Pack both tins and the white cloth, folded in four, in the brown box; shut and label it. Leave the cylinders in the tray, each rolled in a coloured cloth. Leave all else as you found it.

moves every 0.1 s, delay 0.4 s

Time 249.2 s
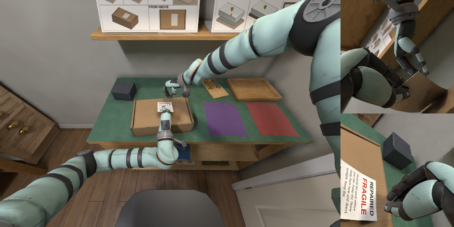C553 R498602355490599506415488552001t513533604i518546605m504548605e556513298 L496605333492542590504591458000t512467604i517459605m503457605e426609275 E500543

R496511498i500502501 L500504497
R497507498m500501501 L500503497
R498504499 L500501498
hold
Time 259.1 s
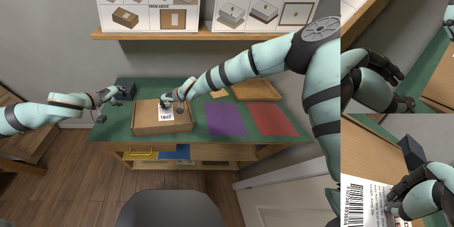C553 R494612344490599507415488552002t513532604i518546605m504546605e567524302 L449590337518590539463543418028t512481604i518440605m503440605e372553259 E500543

hold
Rt503495502
Rt503495502
Rt504494502
R501502498
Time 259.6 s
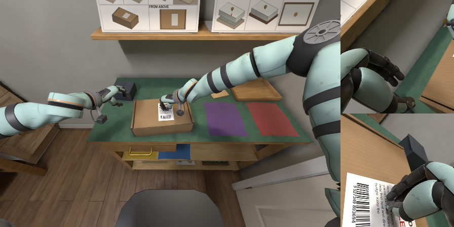C553 R494612343490599507415488552000t511535604i518546605m504546605e568524302 L449590337518590539463543418028t512481604i518440605m503440605e372553259 E500543

Rt504493502
hold
Rt504492502
hold
Rt504491503
Rt504491503
Rt504490503
hold
Rt504490502
Rt504490502
Rt504489502
hold
R501500496
R501499493t503489502
R502498490
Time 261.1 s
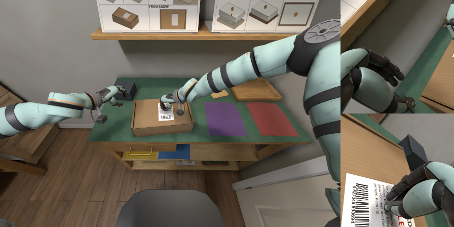C553 R494612343490599507415488552000t513533604i518546605m504546605e568524302 L449590337518590539463543418028t512481604i518440605m503440605e372553259 E500543

R503498487499501500500t500495501
R503498485t499498500
R502499485t498502499
R502502487t497507498
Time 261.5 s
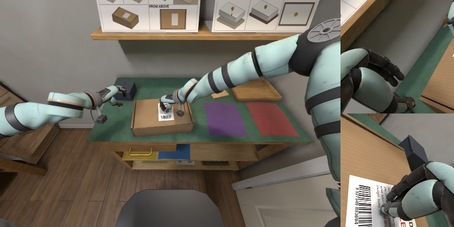C553 R495612341490599507415488552008t516526606i518546605m504546605e570524301 L449590337518590539463543418028t512481604i518440605m503440605e372553259 E500543

R502504489t498508499
R501504491t499507499
R501505494
Rt503503500
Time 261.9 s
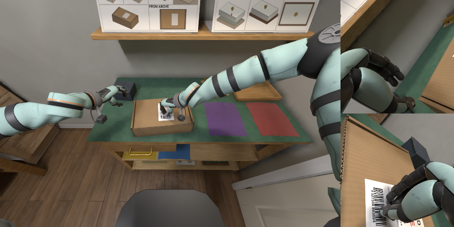C553 R495612335490599506416488553008t514526605i518546605m504546605e574526301 L449590337518590539463543418028t512481604i518440605m503440605e372553259 E500543

hold
Rt505500500
Rt506500500
hold
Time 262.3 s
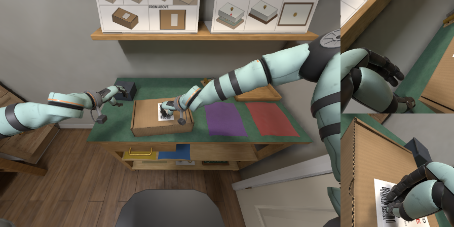C553 R496613333490599506416488553000t509534604i518546605m504546605e575527302 L449590337518590539463543418028t512481604i518440605m503440605e372553259 E500543

R499503499t507499501
R499502499t507499501
hold
Rt506498501
Rt505497501
R500501498
Rt504496501
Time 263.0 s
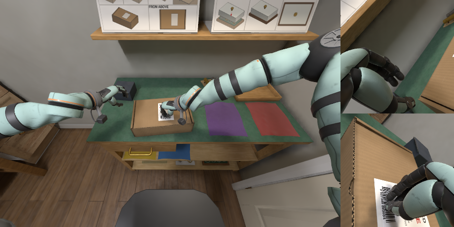C553 R496613333490599506416489553000t513534604i518546605m504546605e576527301 L449590337518591539463543418028t512481604i518440605m503440605e372553259 E500543

R500502498t503495501
hold
Rt502495502
Rt501494502
hold
Rt501493502
Rt500493502
hold
Rt500492502
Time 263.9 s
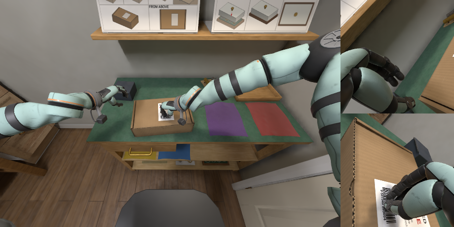C553 R496613333490599506416488553000t514534604i518546605m504546605e576527301 L449590337518590539463543418028t512481604i518440605m503440605e372553259 E500543

R501502499t500492502
R502502499t499492502
R503502499t499491502
R504502499
R504502500t498490502
R504502500
R505502500t497489502
R505503500t496489502
R504502500
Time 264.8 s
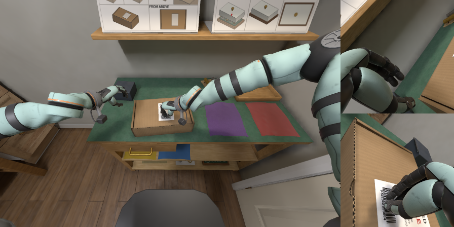C553 R496613333490599506416488553000t515534604i518546605m504546605e577527301 L449590337518590539463543418028t512481604i518440605m503440605e372553259 E500543

R504502500t495489502
Rt495489502
Rt495489502
Rt494489502
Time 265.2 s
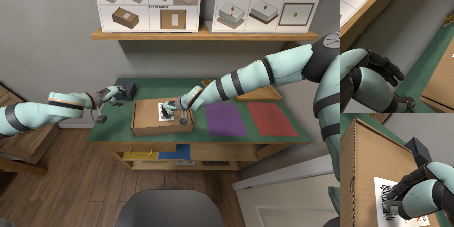C553 R497613333490599506416488553000t515534604i518546605m504546605e577527301 L449590337518590539463543418028t512481604i518440605m503440605e372553259 E500543

R502502500t494488502i500501500m500501500 L502499499500501500500
R502498500 L505500499500504500500
R503493500t495486501i500503500m500503500 L508500499500508500500
R504488501500502501500 L512501499500511500500
R506485501500504502500t502502499 L514502498500513500500
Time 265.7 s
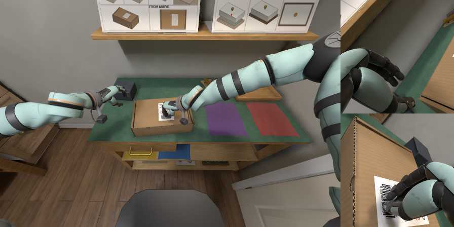C553 R497613333490599506416488553002t514532604i518546605m504546605e578527301 L450590337518590539462543418028t512481604i518440605m503440605e372553259 E500543

R511486502500507503500t503506499i500503500m500503500 L515502497500514500500
R516488504499511503500t504506499i500503500m500503500 L515502498500513501500
R519491506498513504500i500503500m500503500 L516503499500513501500
R520493508498515505500t501500499i500503500m500503500 L516503499499513500500
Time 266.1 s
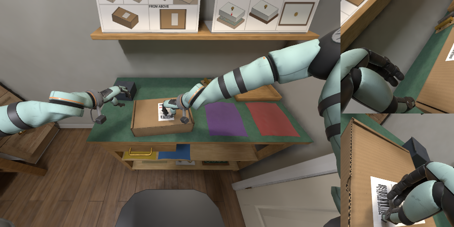C553 R498609333489599506417488555017t509519606i518549605m504549605e579524299 L453591337523591536452542423028t512481604i518440605m503440605e373552260 E500543

R520493508498515505500t500498500i500503500m500503500 L515503499499512500500
R521493507498515504500t500498500 L514503498500512500500
R520493506498515504500t500497500i500503500m500503500 L515502498500512500500
R520493507498515505500i500503500m500503500 L515502498500512501500
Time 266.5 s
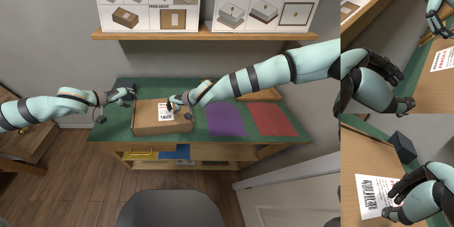C553 R505605336485599506428485568014t512525605i518552605m504552605e589526296 L460593336529591530437542435028t512481604i518440605m503440605e375550265 E500543

R520494507499515505500t500497500i500504500m500504500 L515503499500512501500
R520495507499515505500m500502500e513504493 L516503499500511501500
R519497508499514506500t500497500i500503500m500503500 L517502498500511501500
R518498507500514506500 L517502498500512500500
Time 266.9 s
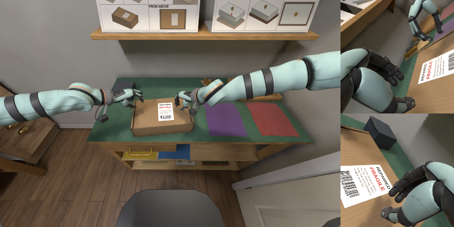C553 R514602340479598507448483583019t512523604i518555605m504555605e597528293 L466595336534591524426541447028t512481604i518440605m503440605e379546271 E500543

R518499507500515505500t500496500i500503500m500503500 L517502498500512500500
R518499507499515505500i500502500 L517502498500511500500
R518499507499514506500t501496500i500503500m500503500 L517502498500511500500
R518499508500515506500 L517503498500511500500
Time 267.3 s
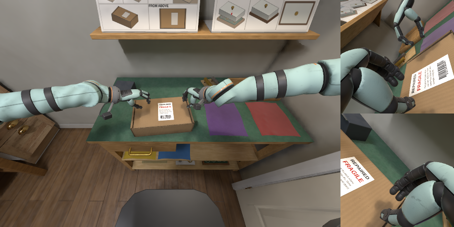C553 R522600343473596511469481593026t512520604i518559605m504559605e603531289 L473596335536592517417540461028t512481604i518440605m503440605e382552276 E500543

R518499508500515506500t500497500i500503500m500503500 L517503499500510500500e516511514
R518499507500514506500t500498500 L516503499500510501500
R517499506500514505500t500497500i500503500m500503500 L515502498500510501500
R515499506500513505500 L514501498500509500500
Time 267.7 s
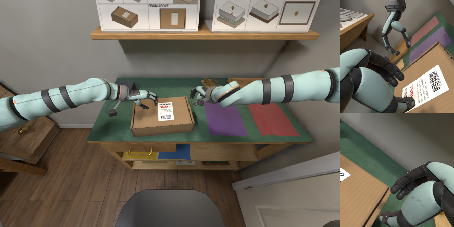C553 R530600347467593516493481598032t512517604i518562605m503562605e608534287 L481598335539592510412540476028t512481604i518440605m503440605e388559282 E500543

R511499505500509504500t500498500i500502500m500502500 L511501499500507500500
R508499503500506502500 L508501499500505500500
R504498501500504501500
L501498498500501500500
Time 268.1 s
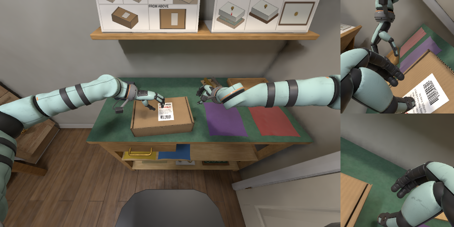C553 R537601351464590523516481597038t513514604i518565605m503565605e610537285 L488600335539592504409539490028t512481604i518440605m503440605e394563287 E500543

R499499498
hold
hold
hold
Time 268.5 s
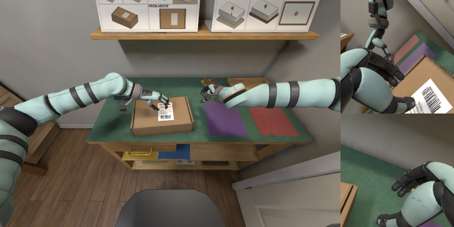C553 R540600353463589526525482595041t513513604i518566605m503566605e611538284 L491600335539592501408539496028t512481604i518440605m503440605e396564289 E500543

R500498499 L499499499
L498499499
hold
hold
hold
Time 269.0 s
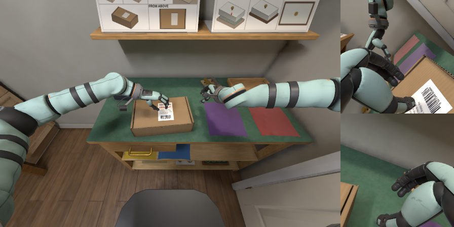C553 R540601353463589526525482595041t513513604i518566605m503566605e611538284 L490600334539592501408539496028t512481604i518440605m503440605e396564289 E500543

B503497500
B512489500
B523480501
B532471502
L505501504500500501500 B537466501
